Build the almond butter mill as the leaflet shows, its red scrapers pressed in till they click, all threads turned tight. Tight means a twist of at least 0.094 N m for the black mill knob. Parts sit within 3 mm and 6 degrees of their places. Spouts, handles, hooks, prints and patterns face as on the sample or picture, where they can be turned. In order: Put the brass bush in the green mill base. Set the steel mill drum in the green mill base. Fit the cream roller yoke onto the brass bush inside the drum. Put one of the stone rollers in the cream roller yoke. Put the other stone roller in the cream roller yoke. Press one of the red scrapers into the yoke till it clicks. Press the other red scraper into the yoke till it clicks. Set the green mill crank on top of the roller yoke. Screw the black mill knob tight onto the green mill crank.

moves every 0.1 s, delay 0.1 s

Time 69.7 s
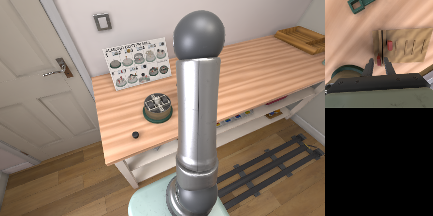C550 R531644390500600500595500469031e515530320

hold
R500500500500500500469
hold
hold
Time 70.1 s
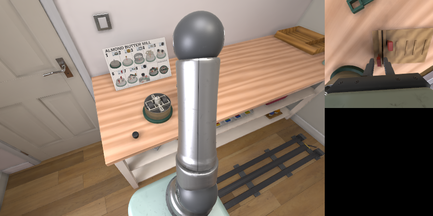C550 R531645390500600500595500469012e515531320

hold
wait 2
R500490500
R500479500500499500500
R497469499500494500500
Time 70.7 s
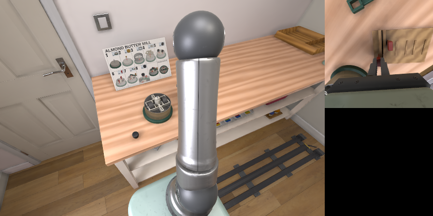C550 R531643390500600500595500469009e515530319

R493464499500489500500
R486466498500486500500
R479472497500484500500
R471479496500483500500
